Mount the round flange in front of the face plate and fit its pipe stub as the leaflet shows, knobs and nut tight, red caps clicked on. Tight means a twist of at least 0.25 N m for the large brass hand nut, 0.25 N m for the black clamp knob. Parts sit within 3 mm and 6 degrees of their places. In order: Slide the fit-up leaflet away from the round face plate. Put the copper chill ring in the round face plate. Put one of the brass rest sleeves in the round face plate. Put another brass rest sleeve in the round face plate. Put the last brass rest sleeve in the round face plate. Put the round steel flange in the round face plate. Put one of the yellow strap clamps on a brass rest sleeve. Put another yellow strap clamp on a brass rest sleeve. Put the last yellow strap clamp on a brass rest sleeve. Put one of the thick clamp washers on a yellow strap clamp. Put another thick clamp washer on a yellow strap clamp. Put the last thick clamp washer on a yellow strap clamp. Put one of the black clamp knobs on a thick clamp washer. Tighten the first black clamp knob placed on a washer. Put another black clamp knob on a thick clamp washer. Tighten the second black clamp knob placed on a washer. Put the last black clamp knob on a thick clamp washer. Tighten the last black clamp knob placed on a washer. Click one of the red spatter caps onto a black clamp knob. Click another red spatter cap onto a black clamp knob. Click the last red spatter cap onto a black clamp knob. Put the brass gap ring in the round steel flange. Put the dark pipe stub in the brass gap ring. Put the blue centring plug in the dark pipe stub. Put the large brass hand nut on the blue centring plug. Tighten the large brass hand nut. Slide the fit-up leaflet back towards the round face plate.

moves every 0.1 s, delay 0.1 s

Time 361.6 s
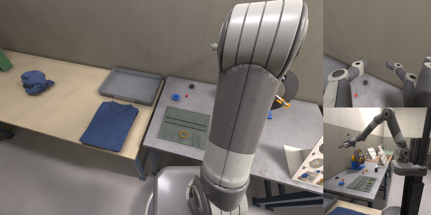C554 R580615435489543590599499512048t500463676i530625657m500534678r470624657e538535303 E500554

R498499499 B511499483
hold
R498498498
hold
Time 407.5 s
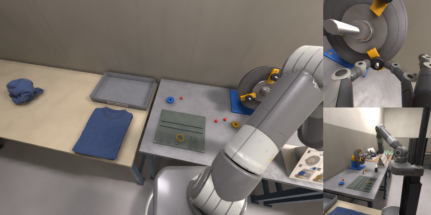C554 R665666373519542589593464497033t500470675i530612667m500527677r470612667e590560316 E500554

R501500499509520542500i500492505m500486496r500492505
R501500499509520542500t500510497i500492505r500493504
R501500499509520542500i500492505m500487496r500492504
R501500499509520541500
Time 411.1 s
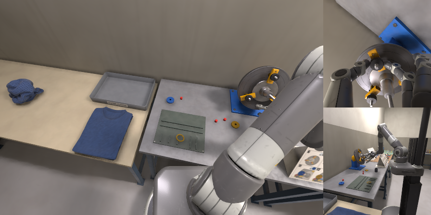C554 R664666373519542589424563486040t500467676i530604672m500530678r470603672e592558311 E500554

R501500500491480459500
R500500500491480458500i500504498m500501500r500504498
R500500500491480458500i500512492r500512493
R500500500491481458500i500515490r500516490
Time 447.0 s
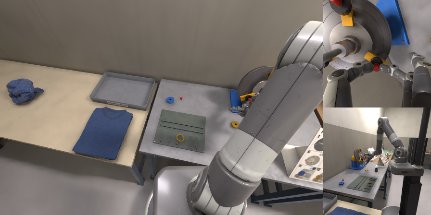C554 R626666380517546587443577471012t500480658i530596676m500515659r470605672e573545309 E500554

hold
R501500501t500504498i500501499m500492496
R501501502t500505498i500499500r500505497
R501502503m500491496
R501502504t500506498m500489495r500504497
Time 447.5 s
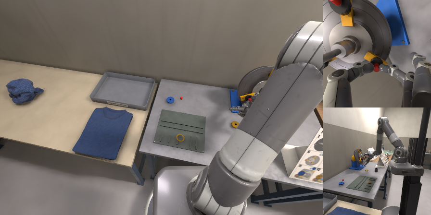C554 R626666381517546587443577471011t500480657i530596676m500515659r470606671e573545309 E500554

R501502504t500507497m500488494
R501501504t500508497m500486493
R500500502t500509496i500499501m500485492r500496502
R500499499t500510496m500483491r500495503
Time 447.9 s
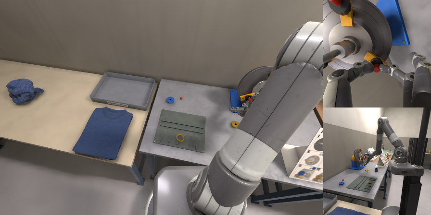C554 R626666381517546587443577471010t500481657i530595676m500514659r470607671e573545310 E500554

R500498498t500511495m500482490r500494503
R500498497t500509496i500499500m500485492r500495503
Rt500505498i500498500m500490495r500495502
Rt500504499i500499500m500492497r500496502
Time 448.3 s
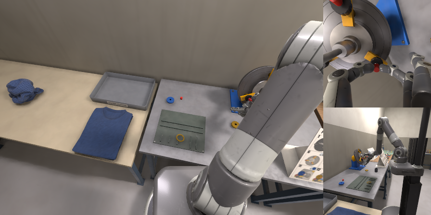C554 R626665380517546587443577471010t500481657i530594677m500515659r470600674e573544309 E500554

Rm500492496
Ri500501500r500497501
hold
R500501501
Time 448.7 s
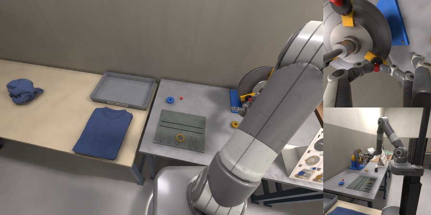C554 R626666380517546587443577471011t500480658i530594676m500515660r470595676e573544309 E500554

R500502504
R501502506
R501502505
R501502505t500506497m500490495
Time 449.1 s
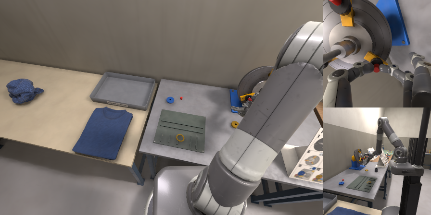C554 R626666381517546587443577471011t500481658i530594676m500515659r470595676e573545310 E500554

Rt500507497m500488494
R500501502t500508497m500486494
R499499499t500508497m500485493
R499498497t500510496m500483491
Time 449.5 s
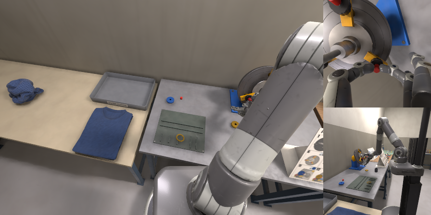C554 R626666381517546587443577471010t500481657i530594676m500515659r470595676e573545309 E500554

R499498497m500482490r500499500
Rt500507497m500487494
R500499499t500504498i500499500m500492496r500499501
hold
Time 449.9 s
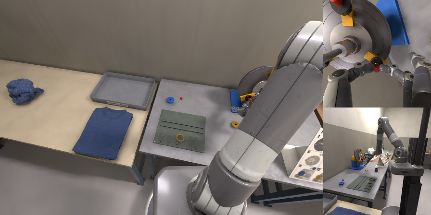C554 R626666380517546587443577471010t500481658i530594677m500515659r470594676e573544308 E500554

hold
R500501503i500501500
R501503506
R501503506
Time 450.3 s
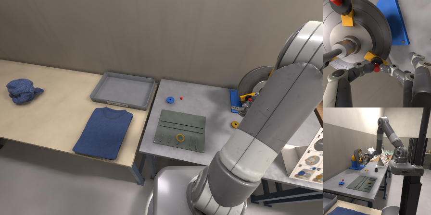C554 R626666381517546587443577471011t500481657i530594676m500515659r470594677e573545309 E500554

R501502506t500505498m500491496r500501499
Rt500506498m500489495
Rt500507497m500487494
R500499500t500508497m500485493
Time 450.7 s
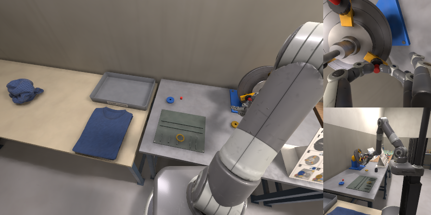C554 R626666382517546587443577471010t500481657i530594677m500515658r470595676e574545310 E500554

R499498497t500509497m500484492
R499497496t500510495m500482490
R499497496t500508496m500487493r500499500
Rm500485492
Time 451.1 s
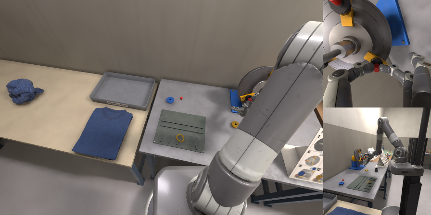C554 R626666380517546587443577470010t500481658i530594677m500515660r470594676e573545309 E500554

Rt500510495m500484491
Rt500511494m500482489r500501500
hold
R500499499t500512494m500481489
hold
R499499499
hold
R500500500
hold
